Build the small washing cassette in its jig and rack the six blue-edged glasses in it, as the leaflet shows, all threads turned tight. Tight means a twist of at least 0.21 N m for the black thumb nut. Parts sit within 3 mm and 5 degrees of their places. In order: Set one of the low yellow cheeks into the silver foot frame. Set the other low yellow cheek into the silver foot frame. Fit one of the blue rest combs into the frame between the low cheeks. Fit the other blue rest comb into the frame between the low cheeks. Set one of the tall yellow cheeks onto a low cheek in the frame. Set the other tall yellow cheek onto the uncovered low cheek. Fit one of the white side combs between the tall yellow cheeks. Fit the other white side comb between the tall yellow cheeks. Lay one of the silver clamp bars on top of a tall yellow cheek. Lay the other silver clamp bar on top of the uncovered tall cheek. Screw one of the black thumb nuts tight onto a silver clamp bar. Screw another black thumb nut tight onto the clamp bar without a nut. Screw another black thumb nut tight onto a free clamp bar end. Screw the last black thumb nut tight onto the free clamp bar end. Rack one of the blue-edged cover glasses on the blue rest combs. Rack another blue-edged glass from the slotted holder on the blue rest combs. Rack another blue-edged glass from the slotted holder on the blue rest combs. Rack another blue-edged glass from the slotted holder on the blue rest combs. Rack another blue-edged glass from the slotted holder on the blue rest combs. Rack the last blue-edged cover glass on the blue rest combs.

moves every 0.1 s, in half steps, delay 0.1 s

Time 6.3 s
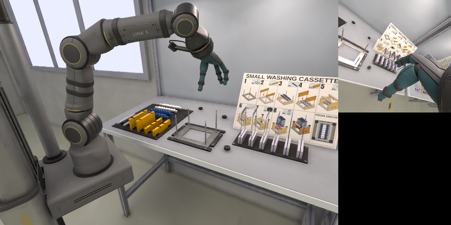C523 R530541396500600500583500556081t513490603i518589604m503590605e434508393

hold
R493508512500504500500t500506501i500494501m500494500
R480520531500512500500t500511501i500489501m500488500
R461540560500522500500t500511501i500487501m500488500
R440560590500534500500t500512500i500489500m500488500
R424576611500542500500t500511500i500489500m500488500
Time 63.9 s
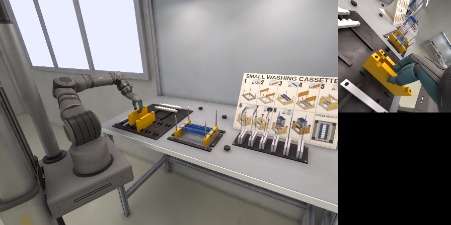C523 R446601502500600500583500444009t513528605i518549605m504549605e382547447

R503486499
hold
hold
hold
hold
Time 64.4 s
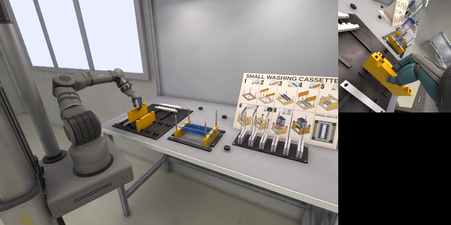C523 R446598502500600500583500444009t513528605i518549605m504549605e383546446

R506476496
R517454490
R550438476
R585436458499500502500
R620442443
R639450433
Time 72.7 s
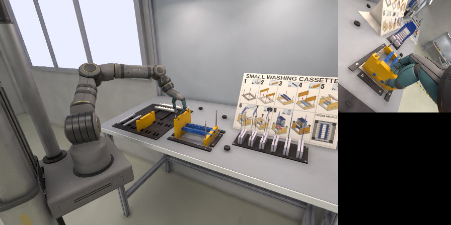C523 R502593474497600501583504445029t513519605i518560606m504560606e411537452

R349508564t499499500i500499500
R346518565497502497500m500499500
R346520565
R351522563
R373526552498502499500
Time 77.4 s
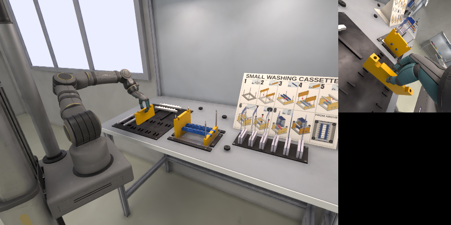C523 R457599494500600500583500444009t513527606i519548605m504548604e384544446

hold
hold
R506472496
R514448493
R545422476502500501500
R579414458501500503500
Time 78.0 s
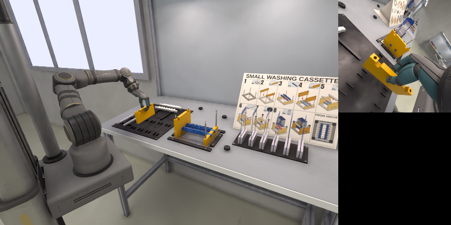C523 R457595493500600500583500444009t513527606i519548605m504548604e385542445

R617422439503500503500
R640438427
R653452417503502503500
R658458415503502503500
R659460413503502503500
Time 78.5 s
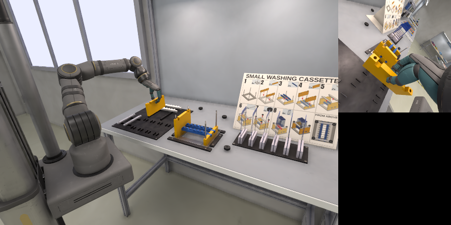C523 R478582483498600501583502444009t513527606i519548605m504548604e394534446

R659460413503502503500
R659460413
R659460413503500503500
R659460413503500503500
R659458413503500503500
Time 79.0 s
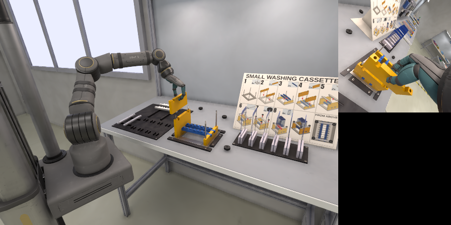C523 R508575467495600503582506443009t513527606i519548605m504548604e415530447

R659460413
R650468418504502502500
R616504437
R577538457
R539554480502500501500
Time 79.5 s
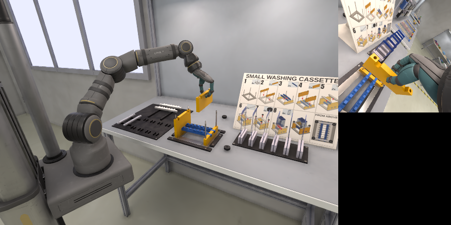C523 R537569451493600504581508442009t513527606i519548605m504548604e442532443

R517548492
R505532498
R501518498
hold
hold
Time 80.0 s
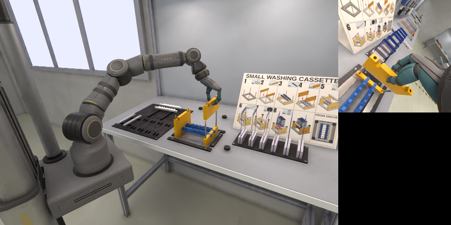C523 R541577449492600505581509442009t513527606i519548605m504548604e445535443

hold
hold
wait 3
R498498499
hold
hold
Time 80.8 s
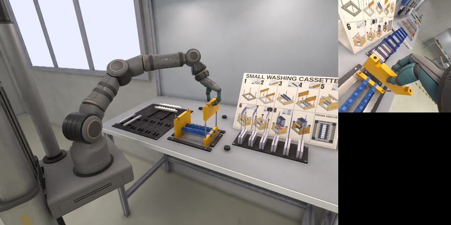C523 R541578449493600505581509442009t513527606i519548605m504548604e445535444

hold
R501498498
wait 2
R501502498
R501504498
R502506496
R503506497
R503504499
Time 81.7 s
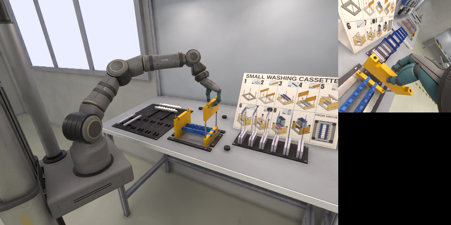C523 R541578449493600505581509442009t513527606i519548605m504548604e445535444

R502502501
R497500501
R496500500
R497500497
hold
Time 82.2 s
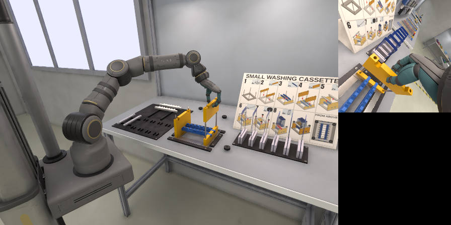C523 R541579449493600505581509442009t513527606i519548605m504548604e445535444

R502500494
R503502497
hold
R500504500
hold
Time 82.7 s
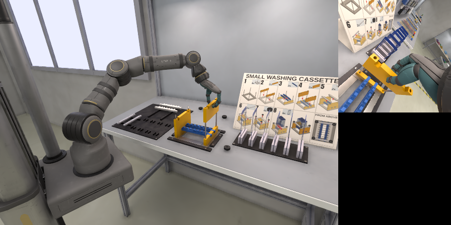C523 R541580448493600505581509442009t513527606i519548605m504548604e445535444

hold
hold
hold
R501504498e502496496
R501510498
R501512498
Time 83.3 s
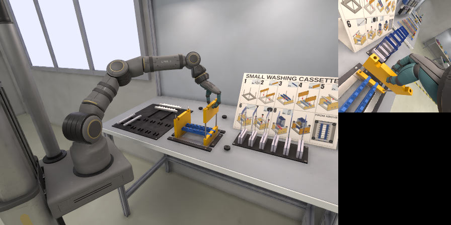C523 R541581449492600505581509442009t513527606i519548605m504548604e445535444

R503510499
R502506501
R501502503
R499500502
R496502500
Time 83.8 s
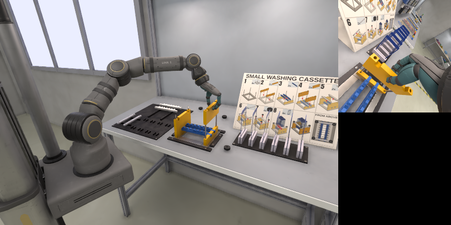C523 R541582449493600505581509442009t513527606i519548605m504548604e445535444

R497502497
hold
R502502494
R503500497
R503502499
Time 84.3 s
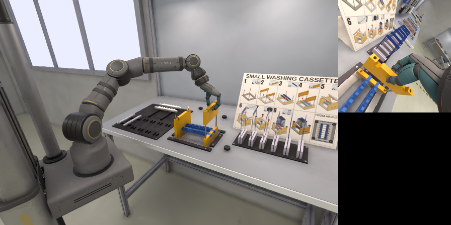C523 R541583448493600505581509442009t513527606i519548605m504548604e444535444

R502502501
R500502500
hold
hold
hold
R501516498
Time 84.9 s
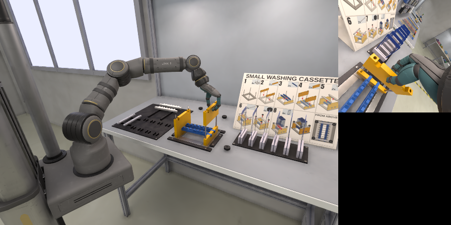C523 R541584449493600505581509442009t513527606i519548605m504548604e445536445

R501534498
R501558498
R501570498502500501500
R501572498
R501564498
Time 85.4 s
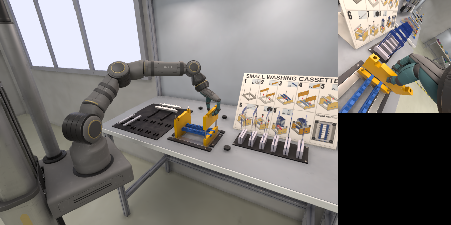C523 R541591449492600505581509442009t513527606i519548605m504548604e445538446

R501548498
R501534498
hold
hold
hold
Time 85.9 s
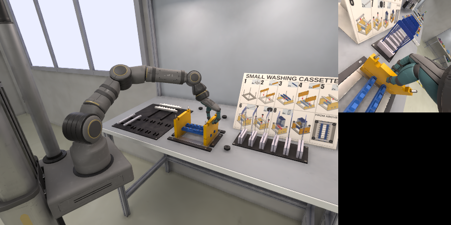C523 R541601449492600506581510442009t513527606i519548605m504548604e445541448

hold
R501500498t499503499i500500501m499500500
Rt499500500i500499500m500499500
Rt500499500i500501500m500501500
R501498498t500499500i500501499m501501500
R500476500t500499500i500502500m500502500
R500450500t500498500i500503500m500503500
R500422500t500492498i500509500m500509500
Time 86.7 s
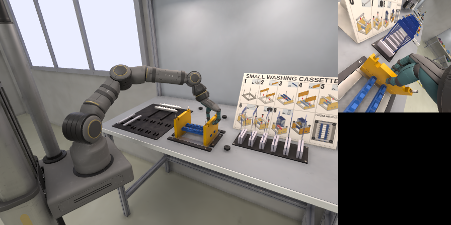C523 R541600448492600506581510442014t513524606i519550605m505551605e445541448

R501408498i500510500m500510500
R501416498m499507501
R501436498t500498500i499503501
R501462498i499501500
hold
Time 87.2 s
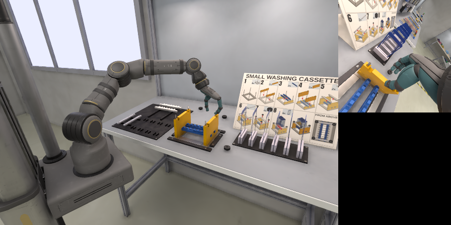C523 R541586449492600506581510442031t513517604i518561605m504561605e445536445

Rt500501500
hold
hold
B501500501
B505497509
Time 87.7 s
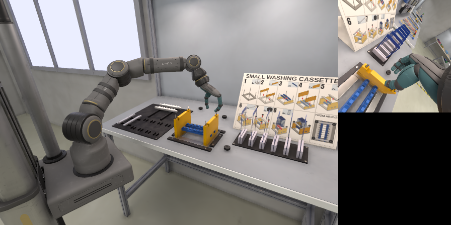C523 R541583449492600506581510442031t513517605i518561605m503561606e445536445

B514493524
B525489542
R504502500 B534485556
B539483566
B542482571
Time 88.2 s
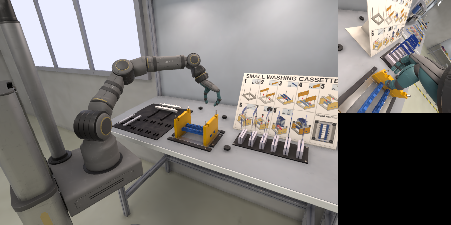C523 R544583468492600505588510453031t513517605i518561605m503561606e448536450

B541483570
B538484564
B531486553
B522490538
B511495520
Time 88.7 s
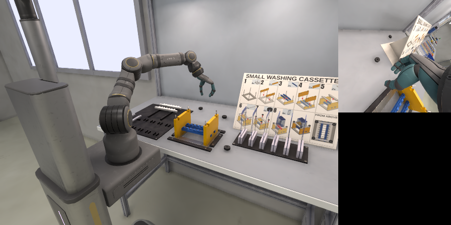C523 R543584501491600503596510473031t513517605i518561605m503561606e453536464

hold
hold
hold
hold
R485506511500490500500t500499500i500501501m500501500
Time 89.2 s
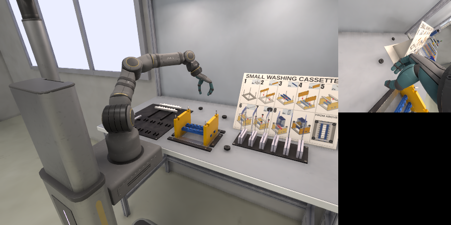C523 R542583504491600503596510475031t513517605i518561605m503561606e454536466

R462514523501476498500t500496500i500505501m500505500
R431526544502458496500i500504500
R404536561502442494500
R386544573502430494500
R375548579502424494500
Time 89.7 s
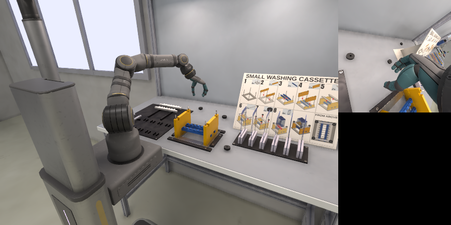C523 R532587511492600501600508497039t512514605i518565605m503565606e446533465

R372548580502422494500
R370550581502422494500
R370550581502422494500
R371550582502422494500
R371548582502422494500e500480480
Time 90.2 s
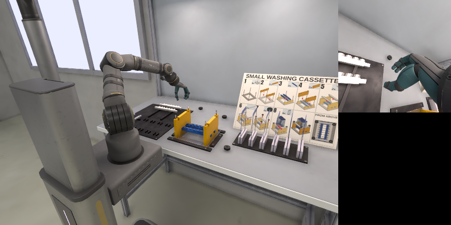C523 R508597527496600499588504547039t512514605i518565605m503566606e435528459

R377546578502424494500
R394548566502436494500e510496498
R417548552503450497500e503508508
R449544533503468499500e499514513
R473536517e498514514
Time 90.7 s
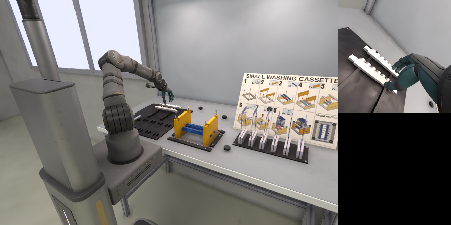C523 R487607540500600500560500580039t512514605i518565605m503566606e435526458

R491524505e498512510
R499514502e495508507
R503508499
hold
hold
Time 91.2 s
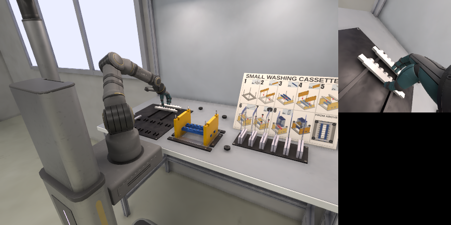C523 R484611542500600500556500583039t512514605i518565605m503566606e434529460

hold
hold
R505518498
R508534497e498518514
R509544495500502500500
R508542497
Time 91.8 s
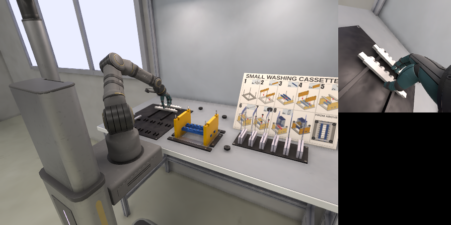C523 R485614541500600500556500583039t512514605i518565605m503566606e434529460

R505528498
hold
hold
hold
hold
Rt502513500i500490500m500490500
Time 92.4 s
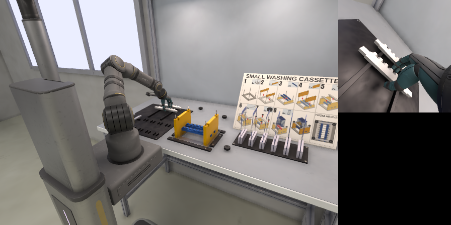C523 R486619541500600500557500582039t512514605i518565605m503566606e434532463

hold
hold
Rt501506500
Rt501510498i500495499m500495498
Rt501514497i500493499m500494497
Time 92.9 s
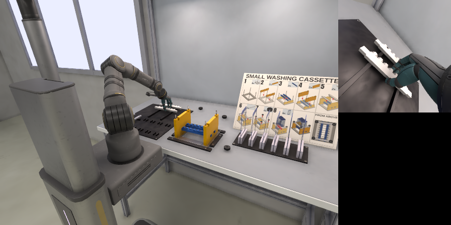C523 R486618541500600500557500582022t514523605i518558606m503558606e434532463

Rt501517496i500491499m500492497
Rt501519494i499490498m501491496
Rt500519494i499488497m501490496
Rt499519494i499488496m501489496
hold
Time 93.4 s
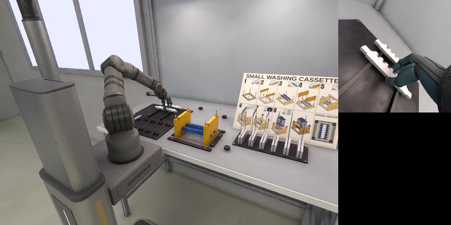C523 R486618541500600500557500582020t515524605i518557606m504557605e434532463

hold
R500482500
R500466500
R500448500
R501440498
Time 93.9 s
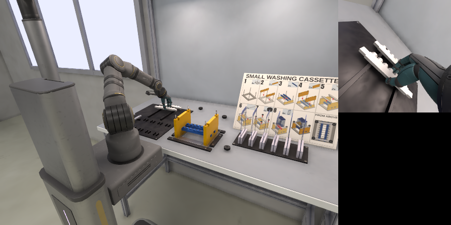C523 R486616541500600500557500582020t514524606i517556606m504556605e434531462

R503446499
R503458499
R503474499
hold
hold
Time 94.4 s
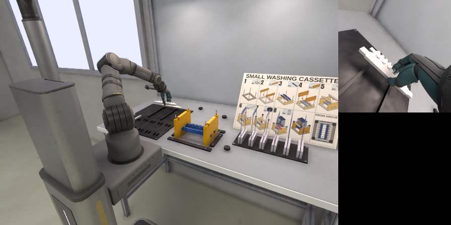C523 R486607541500600500557500582020t514524606i517556606m504556605e432529459

hold
hold
R503476499
R503450497
R506410485
R514384467
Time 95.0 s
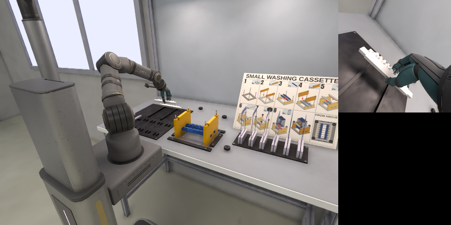C523 R486603541500600500557500582020t514524606i517556606m504556605e432528458

R528388429499500502500
R543408394499498502500
R554444364498498504500
R558474349
R560494345498498504500
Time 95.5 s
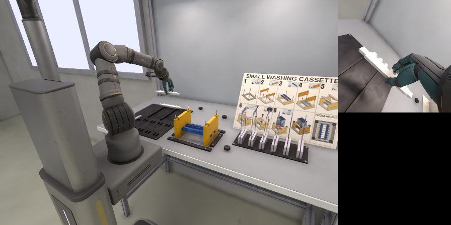C523 R492585525500600500556500583020t514524606i517556606m504556605e433517445

R557504346
R552510357498498506500e547464394
R547514370e518480427
R544514382e490492457
R546508376497500503500e472498475
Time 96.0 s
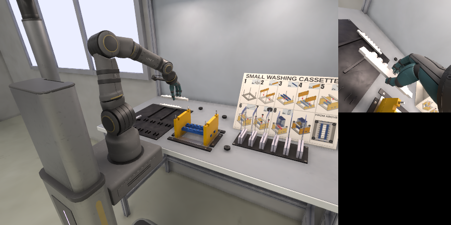C523 R502586498497600500555502583020t514524606i517556606m504556605e442507424

R553504362e469500480
R558502349498500504500e477500483
R561502341e488500486
R561502341498498504500
R560504345
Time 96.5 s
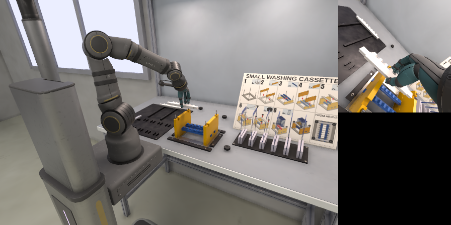C523 R512587471495600499555504583020t514524606i517556606m504556605e437507419

R551516370
R537534403
R523542442
R513540471
R505528489
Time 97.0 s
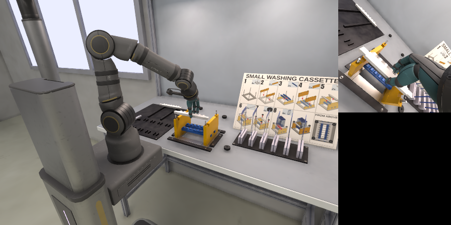C523 R519592450494600499554504584020t514524606i517556606m504556605e442506416

hold
R502508501
hold
R502502501
hold
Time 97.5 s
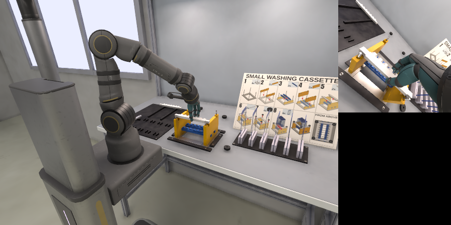C523 R520595449494600498554505584020t514524606i517556606m504556605e445506416

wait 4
R501500503
hold
hold
hold
R502504501503500499500
R502508501
R501510503505500498500
R501512503
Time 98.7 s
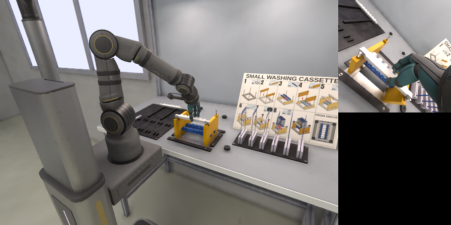C523 R520595449495600499554504584020t514524606i517556606m504556605e446506415

R501514503
R502516501
R502516501
R502514501
R500510500
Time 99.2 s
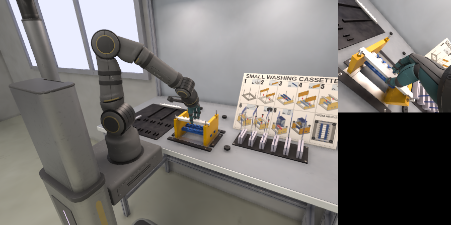C523 R520598449496600501554502584020t514523606i517556605m504556605e447506415

R500506500
hold
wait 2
Rt499502499i500499500m499500500
Rt500499500i500499500m500499500
Ri500501500m500501500
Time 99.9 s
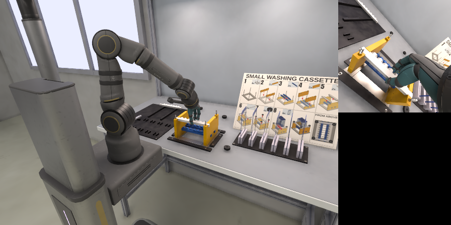C523 R520599449495600501554502584021t514523606i517556606m504556605e448506414

R502496501t500499500i500501500m501501500
R502476501t500499500i500502500m500502500
R500446504t500498500i500503500m500503500
R497410523t500492499i500508500m500508500
R488390547t499491499i500508500m500508500e430506527
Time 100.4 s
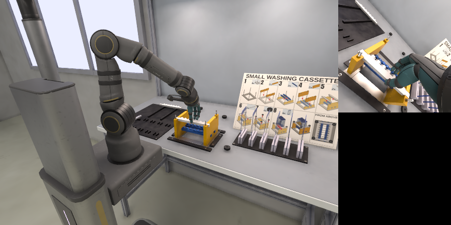C523 R520595450496600501554502584028t514520606i517560606m504560605e446506415

R477412590498500499500t499494499i500504500m500505500e441508525
R467452627e467506521
R460496655
R458524665501502498500t500501500
R460534650
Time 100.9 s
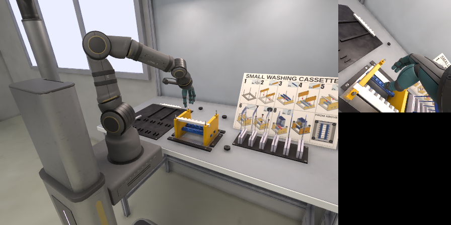C523 R515583469496600499555503584041t513513605i517565606m504566606e437507419

R466534631
R469530613
R473526608
R474524613503500497500
R473526619
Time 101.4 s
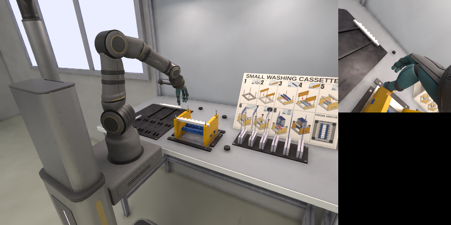C523 R508590493496600498555503583040t513513605i517565606m504566606e450506418

R468534630
R465542644502502496500
R459548657
R458550665
R456550668500502496500
